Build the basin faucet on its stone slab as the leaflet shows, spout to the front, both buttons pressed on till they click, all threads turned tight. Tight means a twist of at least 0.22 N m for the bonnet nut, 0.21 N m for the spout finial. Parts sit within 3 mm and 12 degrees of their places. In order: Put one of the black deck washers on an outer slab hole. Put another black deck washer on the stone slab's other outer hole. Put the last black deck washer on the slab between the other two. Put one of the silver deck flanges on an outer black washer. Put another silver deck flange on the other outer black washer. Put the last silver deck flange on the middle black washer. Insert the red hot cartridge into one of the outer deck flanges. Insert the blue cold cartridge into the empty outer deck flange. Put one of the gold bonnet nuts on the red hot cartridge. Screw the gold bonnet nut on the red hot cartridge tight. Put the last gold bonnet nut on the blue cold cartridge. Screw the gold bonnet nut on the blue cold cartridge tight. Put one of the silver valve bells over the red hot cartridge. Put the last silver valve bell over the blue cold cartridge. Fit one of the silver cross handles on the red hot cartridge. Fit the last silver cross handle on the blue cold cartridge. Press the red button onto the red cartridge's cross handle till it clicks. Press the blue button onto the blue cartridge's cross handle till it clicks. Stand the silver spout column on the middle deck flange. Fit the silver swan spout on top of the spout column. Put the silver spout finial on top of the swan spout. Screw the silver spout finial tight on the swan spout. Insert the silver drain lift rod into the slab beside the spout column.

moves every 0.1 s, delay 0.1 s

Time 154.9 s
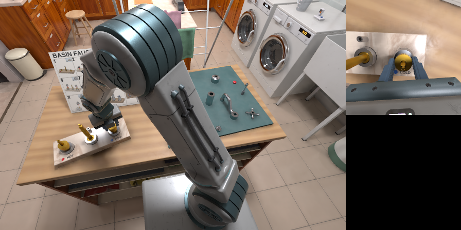C553 R434651346488598517584500555038e490530301

R500500500499500500500
R500500499496500497500
R501500499492500494500
R501501499490500493500
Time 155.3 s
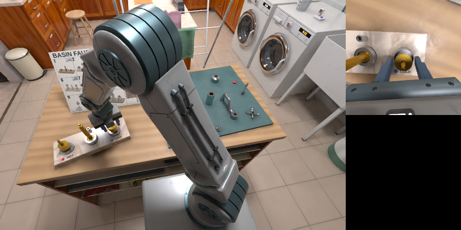C553 R434651346491599513584500555049e490530302

R501502500490500494500
R501501500493500495500
R500500499495500497500
hold
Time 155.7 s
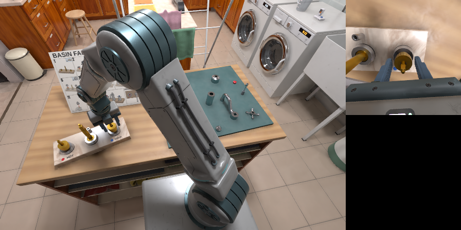C553 R435652346500600501584500555049e488534308

hold
hold
R500500500500477499500
R501500500500453499500
